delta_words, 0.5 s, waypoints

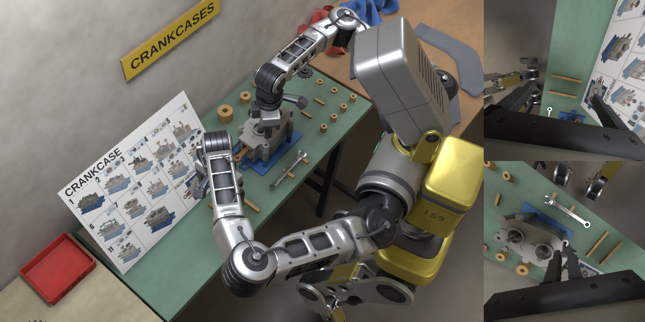R 65 1103 843, 0 100 0, 8 0 -100, 12. L -58 1090 635, 0 100 0, -75 0 66, 110. Base. Camera 1282, 0 83 56, 100 0 0

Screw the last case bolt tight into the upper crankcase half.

R left 1 down 10 near 1 ccw 3 close 5 L right 0 B500500500
